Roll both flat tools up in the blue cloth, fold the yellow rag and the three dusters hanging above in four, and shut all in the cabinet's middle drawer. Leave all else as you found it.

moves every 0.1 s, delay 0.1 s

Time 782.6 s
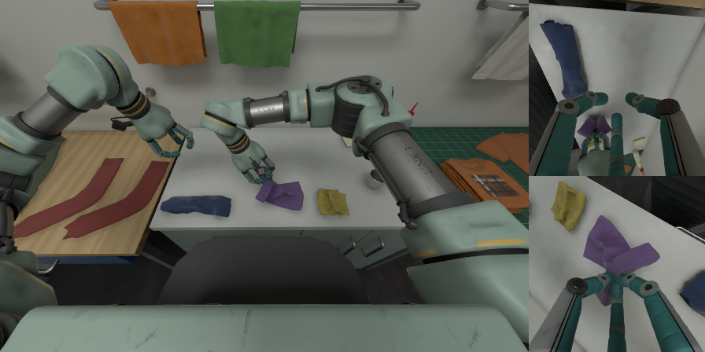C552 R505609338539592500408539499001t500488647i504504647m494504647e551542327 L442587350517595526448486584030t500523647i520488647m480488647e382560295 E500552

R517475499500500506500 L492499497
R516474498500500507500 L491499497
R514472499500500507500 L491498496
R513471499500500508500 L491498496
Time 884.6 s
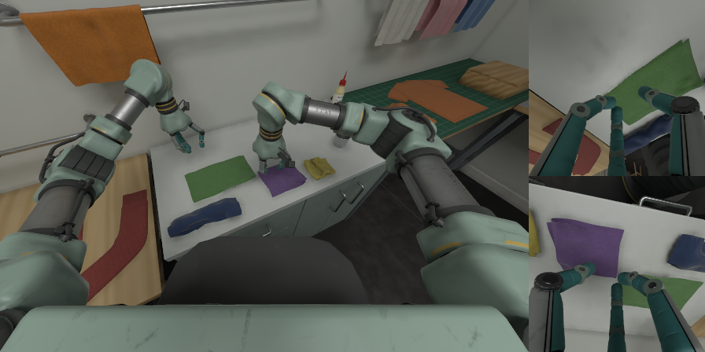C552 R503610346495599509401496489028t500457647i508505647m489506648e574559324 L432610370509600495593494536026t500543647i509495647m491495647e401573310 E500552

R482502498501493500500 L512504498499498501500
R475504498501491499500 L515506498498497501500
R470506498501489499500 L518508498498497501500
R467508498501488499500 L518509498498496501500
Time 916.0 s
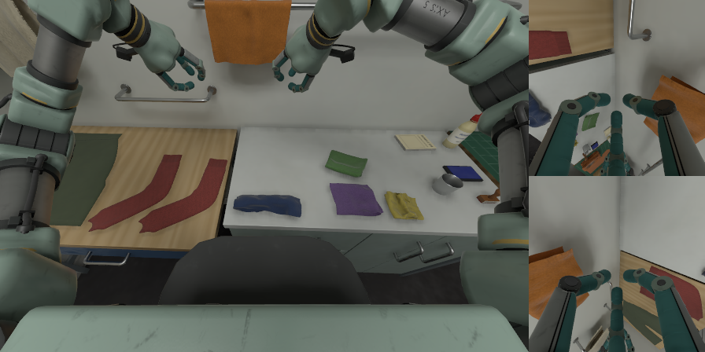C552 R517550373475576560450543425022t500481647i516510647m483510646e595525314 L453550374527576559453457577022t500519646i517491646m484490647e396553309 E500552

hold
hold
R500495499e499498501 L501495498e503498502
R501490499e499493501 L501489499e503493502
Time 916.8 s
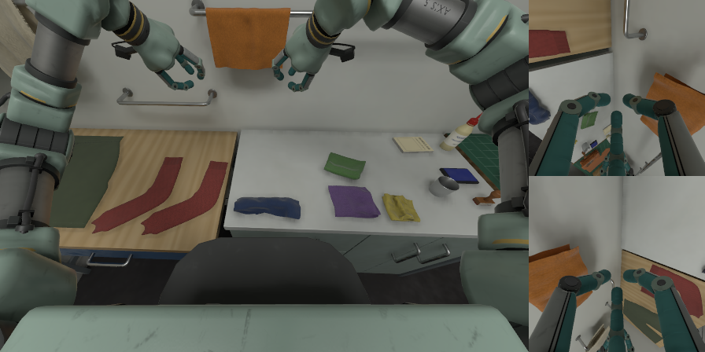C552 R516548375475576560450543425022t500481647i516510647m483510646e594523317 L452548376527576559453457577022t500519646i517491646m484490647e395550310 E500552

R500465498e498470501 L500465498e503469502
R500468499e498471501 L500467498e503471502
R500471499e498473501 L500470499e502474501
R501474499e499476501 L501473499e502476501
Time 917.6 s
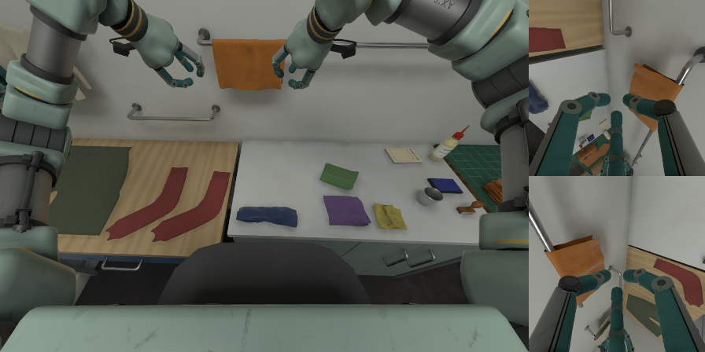C552 R515550373475576560450543425022t500481647i516510647m483510646e592526313 L451550374527576559453457577022t500519646i517491646m484490647e394553309 E500552

R501472499e499474502 L500471498e502475501
R500469499e498472501 L500469498e503472502
R500473499e498475501 L501472498e503475502
R500476498e498478502 L501476499e503479502
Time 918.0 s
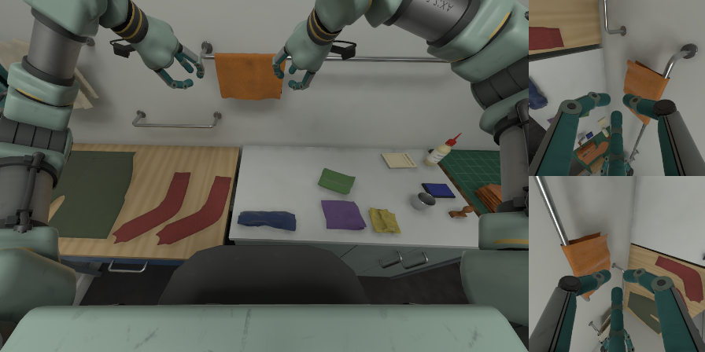C552 R517549372477576561448543426022t500481647i516510647m483510646e594525311 L453549375528576558455457578022t500519646i517491646m484490647e395552311 E500552

R501481498e500482502 L501481499e502483501
Re500488502 L501487499
R501494499
hold
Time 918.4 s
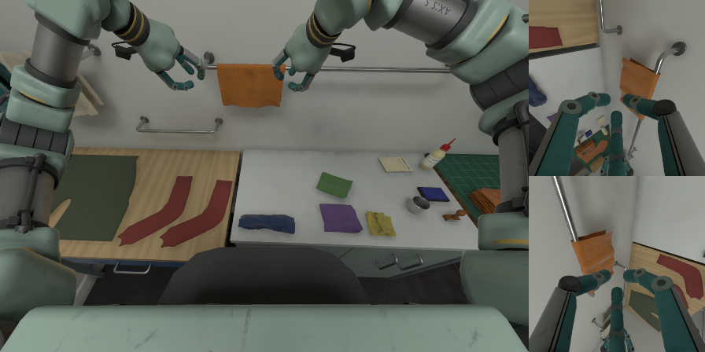C552 R518552371475576560449543425022t500481647i516510647m483510646e596527311 L454552372527576559454457577022t500519646i517491646m484490647e397554307 E500552

hold
hold
hold
hold
Lt500508500i505497500m495498499
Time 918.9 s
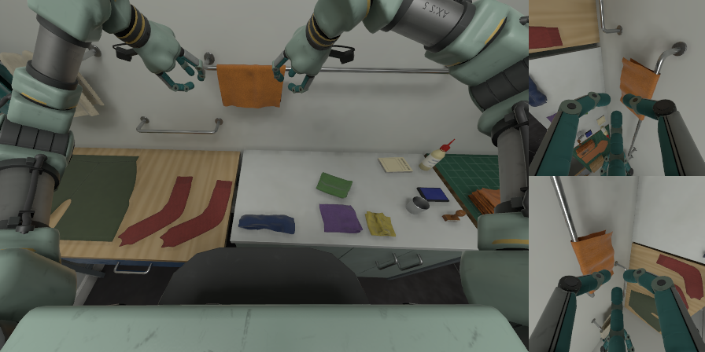C552 R518553371475576560450543425022t500481647i516510647m483510646e596527311 L454552372527576559454457577022t500519646i517491646m484490647e397555306 E500552

Lm494497501
Lt500508500i505497500m493497501
Lt500509500i506496500m492496501
Li506496500m493496500
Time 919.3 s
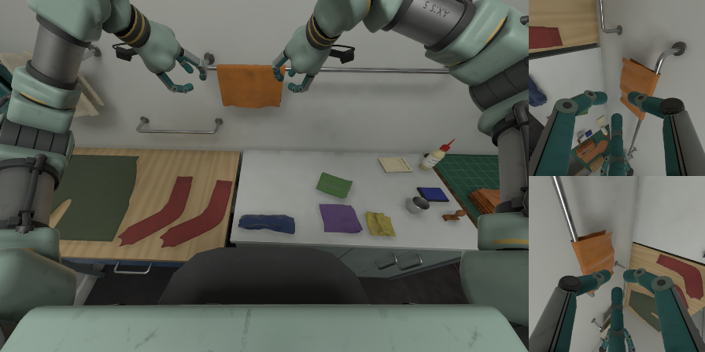C551 R517550375476576560449543426022t500481647i516510647m483510646e594525315 L453550377527576559454457578039t500529646i523487646m476487648e395553312 E500552

Li506496500m493496500
Lm493495500
Lm492495500
Lm492495500
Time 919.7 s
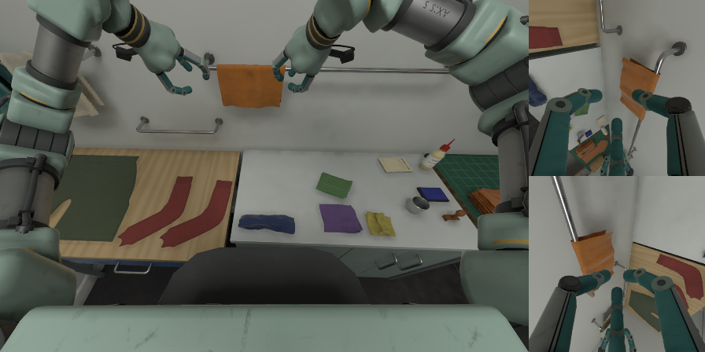C551 R517550375476576560449543426022t500481647i516510647m483510646e594525315 L453550377527576559454457578053t500533646i529483646m467481648e395553312 E500552

Lm492496500
Lm492496499
Lm492496499
Lm493496499
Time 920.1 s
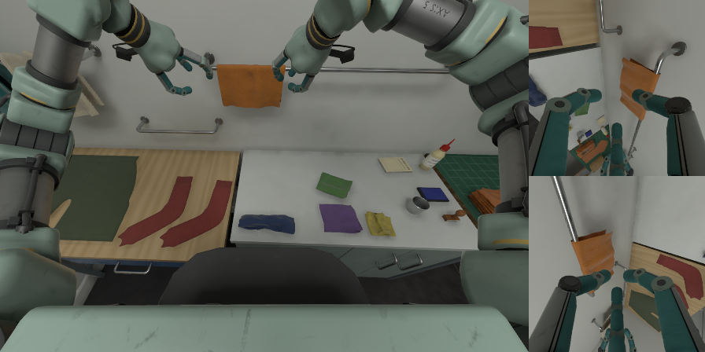C551 R517550375476576560449543426022t500481647i516510647m483510646e594525315 L453550377527576559454457578061t500533646i529483646m458476647e395553312 E500552

hold
Rt500493499i505502499m495503499 Lm497498500
Rm493504501
Rt500492500i505503500m492504502
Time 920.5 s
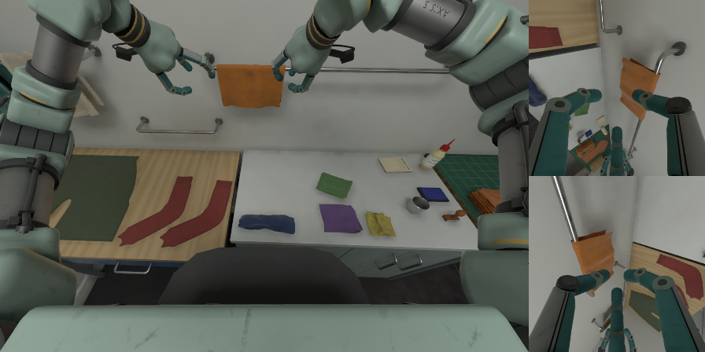C551 R517550375476576560449543426028t500478646i518511646m481511646e594525315 L453550377527576559454457578064t500533646i529483646m453473647e395553312 E500552

Rt500490501i506504501m492505502
Ri507504501m493504501
Rt500495500i507504500m493504500
Ri505503500m493504500
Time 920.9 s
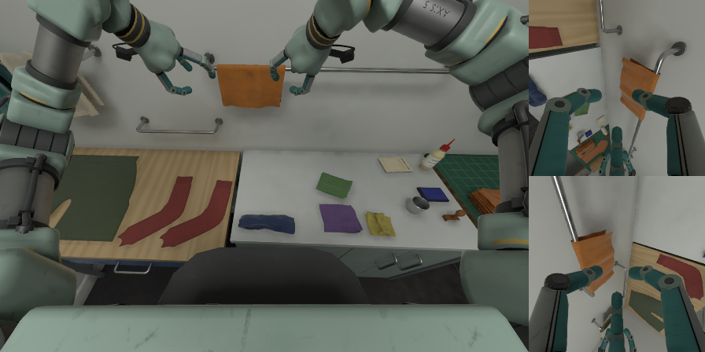C551 R517550375476576560449543426049t500467647i527515647m471517648e594525315 L453550377527576559454457578065t500533646i529483646m453473647e395553312 E500552

Rm493504500
Rm493504500
Rm493504499
Rm493504499
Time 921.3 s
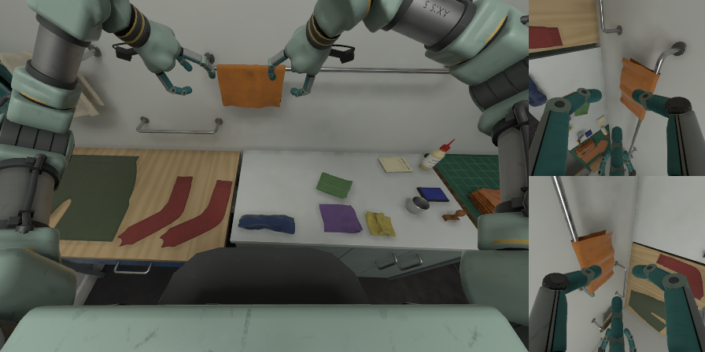C551 R517550375476576560449543426058t500466647i529517646m463522648e594525315 L453550377527576559454457578065t500533646i529483646m453473647e395553312 E500552

Rm493504499
Rm492504499
hold
R500497499 L501498499
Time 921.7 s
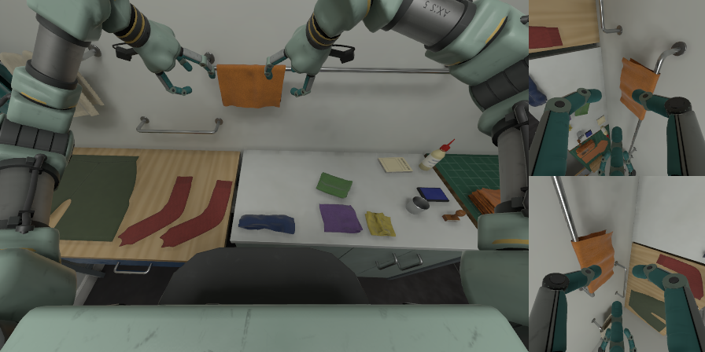C551 R517550375476576560449543426064t500466647i529517646m454526647e594525315 L453550377527576559454457578065t500533646i529483646m453473647e395553312 E500552

R498493505m499501500 L505496503502500500500
R496489513 L510494509503500500500
R493484524499500500500 L516492517506500500500
R491481532 L521492524507500500500
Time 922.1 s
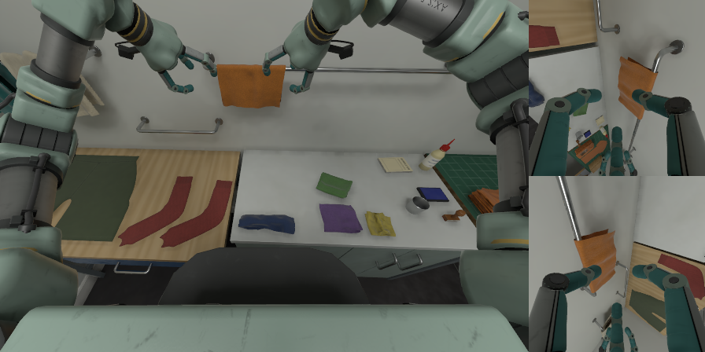C551 R516548379476576560449543425065t500466647i529517646m453527647e592524316 L455549380527575561454455576065t500533646i529483646m453473647e398553313 E500552

R490482536 L523492528509500500500
R491484537499500500500 L523493529509500500500
R492488535 L520494528510500499500
R493490533499500500500 L517496527510500499500
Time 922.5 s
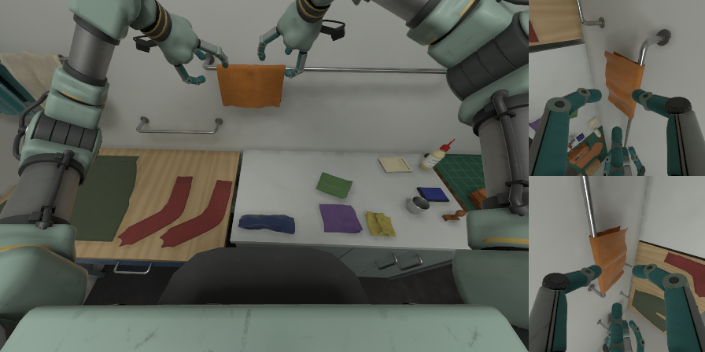C551 R513543389476577559449542425065t500466647i529517646m453527647e584522318 L462547388528570566454449573065t500533646i529483646m453473647e405555317 E500552

R495493531 L513497527510500500500e526519509
R497496530499500500500 L509498527510500500500
R498500529499500500500 L506501527509500500500
R500506527498500500500 L504507526508500500500
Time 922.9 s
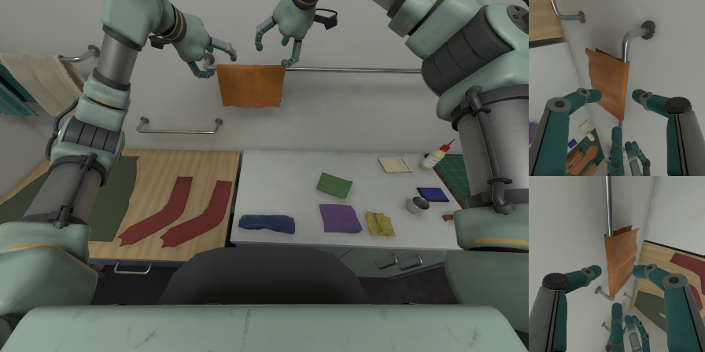C552 R512544396475578557450540423065t500466647i529517646m453527647e576523317 L467549393528562573454442567065t500534646i529483646m453473647e414561315 E500552

R501514524 L502514525506500500500
R501522521498500500500 L501519523505500500500
R501524516 L500518518504499500500
R501521511498500500500 L501515513
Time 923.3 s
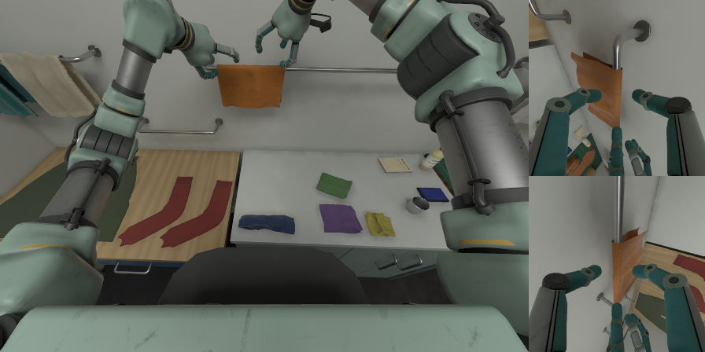C552 R512550405475580555450538422065t500466647i529517646m453527647e568526319 L467554403528557577454437563065t500534646i529483646m453473647e418568316 E500552

R501512506 L501509507502500500500
R501506501
L501500499
hold
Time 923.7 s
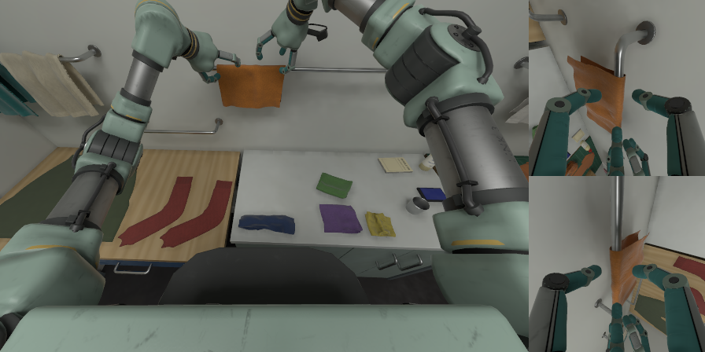C552 R512554407475580554450537422065t500466647i529517646m453527647e566528320 L467557405528556578454436562065t500534646i529483646m453473647e419570315 E500552

hold
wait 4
R501499497
hold
hold
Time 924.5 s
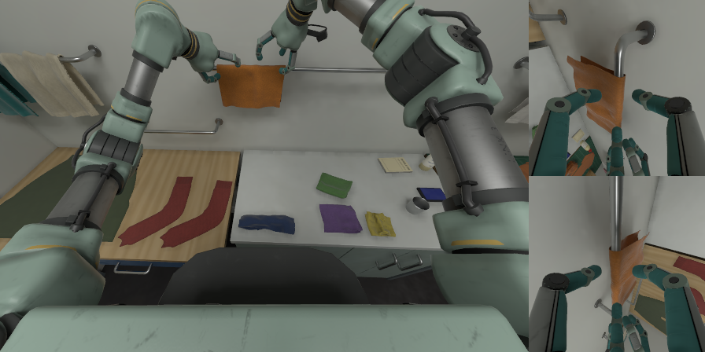C552 R512554407475580554450538422065t500466647i529517646m453527647e566528320 L467557405528556578454436562065t500534646i529483646m453473647e419570315 E500552

hold
R501501500 L501500501
R501503502 L501502503
R501506504 L501504507
R501508505 L501505508
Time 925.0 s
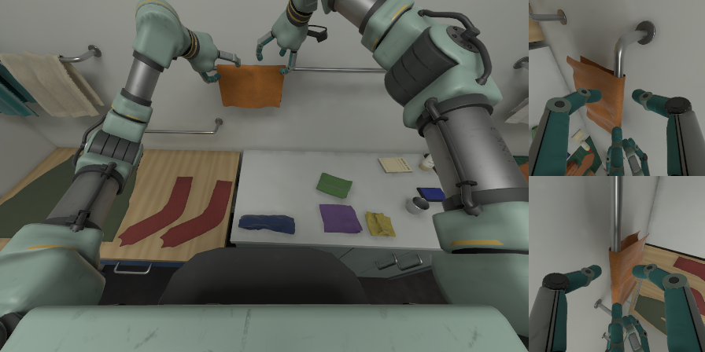C551 R511552412476580554450538422065t500466647i529517646m453527647e564527324 L467555410528556578454437562065t500534646i529483646m453473647e418568321 E500552

R501509505 L501505510
R501509505 L501505510
R501509505 L501505509
R501509505 L501505509
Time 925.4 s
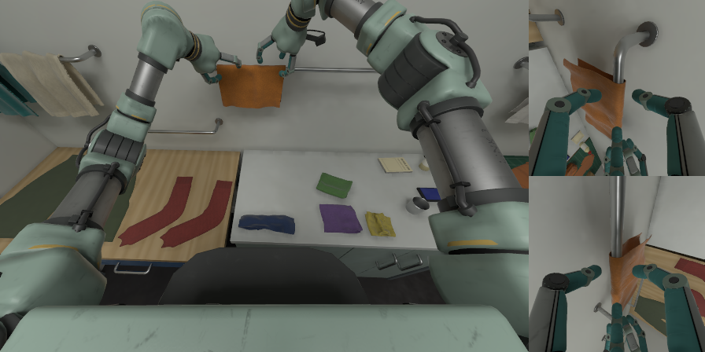C552 R512557410475580554450538422065t500466647i529517646m453527647e564530320 L468560409528556578454437562065t500534646i529483646m453473647e421570316 E500552

R501508505 L501504508
R501506503 L501503506
R501504501 L500501503
L500500501
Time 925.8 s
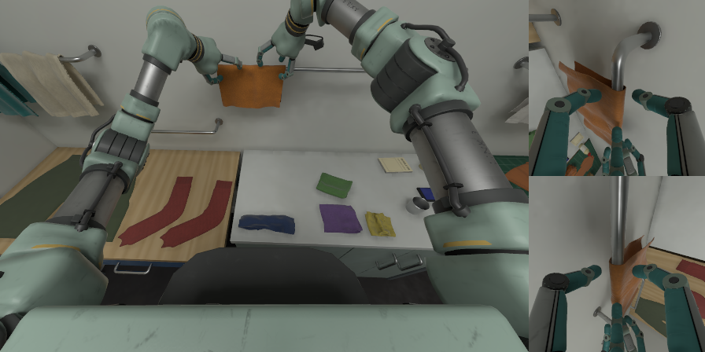C551 R511559417476580554450538422065t500466647i529517646m453527647e560530325 L467560417528556578454437562065t500534646i529483646m453473647e421568321 E500552

hold
hold
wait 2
Lt500495501i497502501
hold
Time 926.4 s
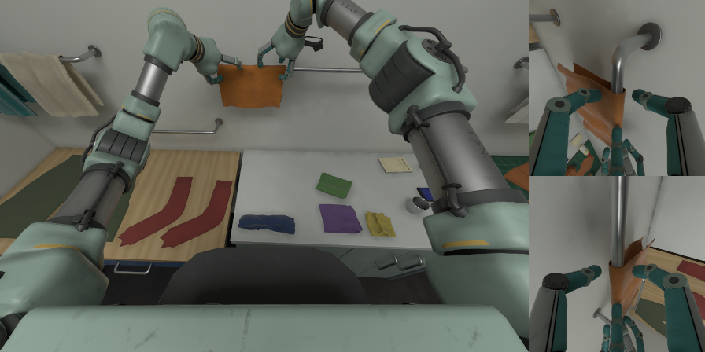C552 R512561413475580554450538422065t500466647i529517646m453527647e562532321 L468562413528556578454437562064t500533646i529483646m453473647e423570317 E500552

Lt500495501i497502501
Lt500495501i496502501
Lt500495501i496502500
Lt500495501i495503500
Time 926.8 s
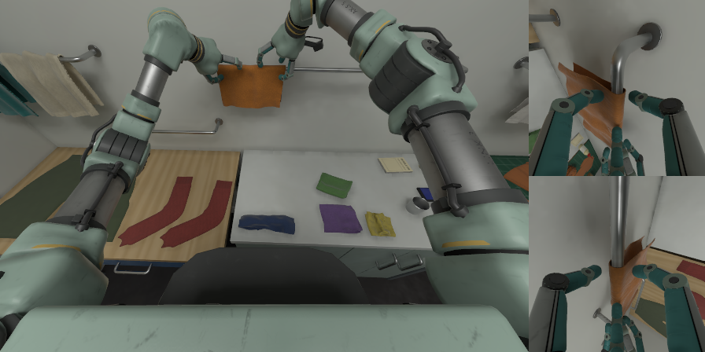C552 R512561413475580554450538422065t500466647i529517646m453527647e562532321 L468562413528556578454437562057t500526648i525486648m453473647e423570317 E500552

Lt500493500i495503499
Lt500492499i495503499
Lt500491498i495503499
Lt500491497i495503499
